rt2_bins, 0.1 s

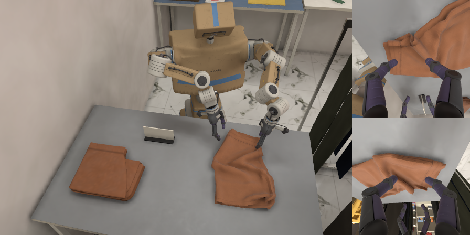R 452 -3 127, 16 30 -94, -89 46 0, 62, tips 0 -39 146, 0 39 147. L 519 167 126, -7 -12 -99, 89 -46 0, 62, tips 0 40 146, 0 -39 147. Base. Camera 1278 -252 1177, -67 3 -74, 9 100 -4

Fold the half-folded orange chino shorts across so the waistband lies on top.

0 129 126 128 129 128 128 129 128 128 128 128 128 128 129 125 128 129 128 128 128 128 128 128 128 128 128 126 136 126
